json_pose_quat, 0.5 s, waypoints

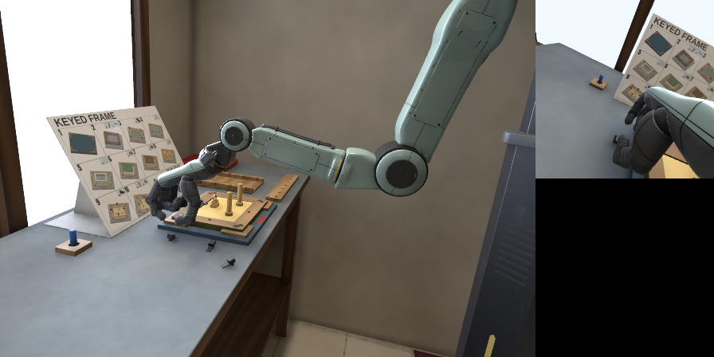R 425 500 31, -9 18 -98, 76 65 5, 13, tips 22 34 129, 23 79 131, 8 52 89, -14 49 80. Base. Camera -340 678 374, 84 -47 -28, -47 -88 7
{"arm": {"position": [0.425, 0.500, 0.031], "rotation": [0.078, -0.413, -0.905, -0.062], "gripper": 0.013, "thumb": [0.022, 0.034, 0.129], "index": [0.023, 0.079, 0.131], "middle": [0.008, 0.052, 0.089], "ring": [-0.014, 0.049, 0.080]}, "base": [0.000, 0.000, 0.000]}

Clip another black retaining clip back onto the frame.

{"arm": {"position": [0.425, 0.496, -0.006], "rotation": [0.076, -0.441, -0.892, -0.066]}}
